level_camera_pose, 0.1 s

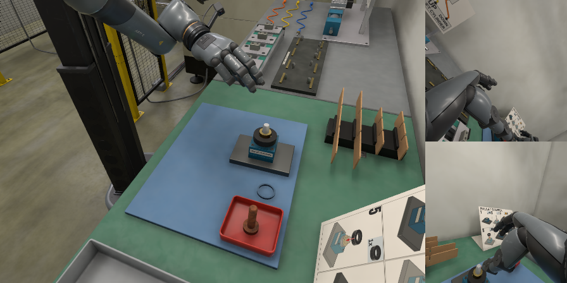R 66 298 496, 61 74 -28, 18 -47 -86, 69, tips 17 4 124, 27 89 125, 6 90 124, -13 40 66. L 84 225 1069, -6 -17 -98, -100 0 6, 96, tips 17 13 122, 29 -106 124, 6 -107 125, -18 -107 121. Base. Camera 1379, -2 69 72, 100 3 0
R517574374561574472518453414069t500500500i500500500m500500500r500500500 L521556517494483402400500506096t500500500i500500500m500500500r500500500 B500500500

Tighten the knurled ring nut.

R516574374i500501500
